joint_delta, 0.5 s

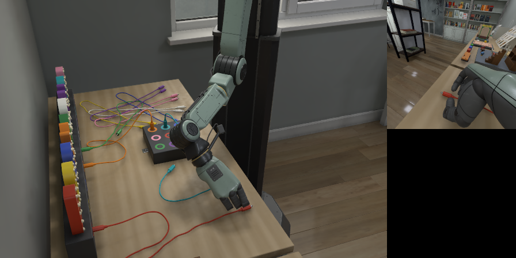R joints 12 5 79 45 -81 -48, 499 89 36, -29 35 -89, 77 64 0, 10, tips 22 35 128, 23 77 130, 8 53 89, -13 48 80. Torso joints 768. Base. Camera 1377 190 840, -81 -22 -53, -26 97 -1

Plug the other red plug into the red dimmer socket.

R497501492501509498499t500500500i500500500m500500500r500500499 B500500500
